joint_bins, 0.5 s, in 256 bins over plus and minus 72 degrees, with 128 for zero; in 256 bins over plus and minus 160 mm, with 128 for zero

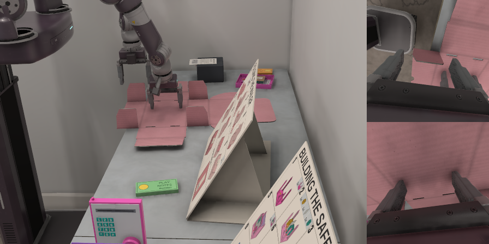R joints -23 64 36 54 46 24 -109, 465 55 19, 0 32 -95, -100 0 0, 94. L joints -10 36 43 101 -54 0 -27, 345 139 85, 0 0 -100, 100 -1 0, 94. Torso joints 812. Base. Camera 647 -1506 666, -7 91 -42, 100 5 -5

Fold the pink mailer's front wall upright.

128 128 128 128 128 128 128 254 126 128 141 114 130 128 129 255 128 128 128 128
